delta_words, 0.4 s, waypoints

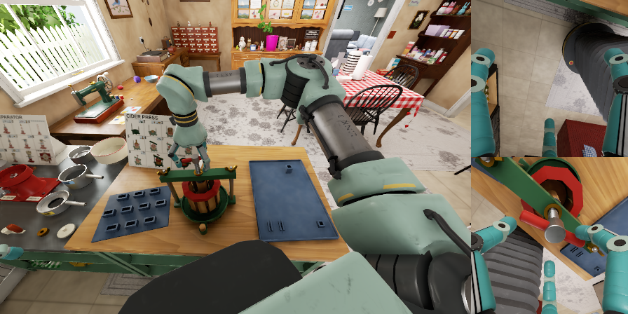R -128 368 371, 0 100 0, 97 0 26, 79, tips 0 -55 147, 34 27 146, -39 22 147. L -450 311 29, 0 100 0, 74 0 67, 142, tips 0 82 147, 71 -41 147, -71 -41 147. Base. Head -22 43. Camera 675, 0 68 73, 100 0 0

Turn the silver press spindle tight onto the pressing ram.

R right 50 up 30 away 10 cw 9 close 6t500509500i501498500m500500500 L right 1 up 1 near 1 tipaway 0 B500500500
